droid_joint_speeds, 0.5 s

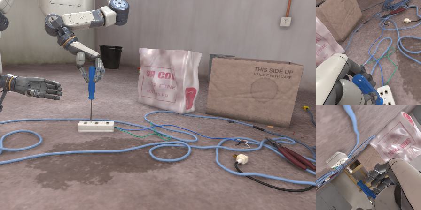R joints 26 20 -79 31 -5 66 -73, 391 -26 122, 74 67 3, -64 72 -28, 50, tips 15 14 124, 21 79 125, 4 79 125, -12 80 122, -27 82 109. L joints 50 12 -88 77 27 -112 166, 428 123 193, 26 10 -96, 8 -99 -9, 10, tips 15 -34 123, 21 -57 126, 3 -61 125, -13 -52 122, -28 -55 109. Torso joints 15. Camera 1246 157 329, -93 25 -26, 24 97 7

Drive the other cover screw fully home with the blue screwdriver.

[0.00, -0.01, 0.00, -0.03, 0.00, 0.01, 0.00, 0.48, 0.000, 0.000, 0.000, 0.000, 0.000, 0.000, 0.000, 0.000, 0.000, 0.000, 0.000, 0.000, 0.000, 0.000, 0.000, 0.13, 0.45, -0.46, 0.66, -0.37, 0.53, -0.51, 0.99, 0.000, 0.000, 0.000, 0.000, 0.000, 0.000, 0.000, 0.000, 0.000, 0.000, 0.000, 0.000, 0.000, 0.000, 0.000, 0.002]
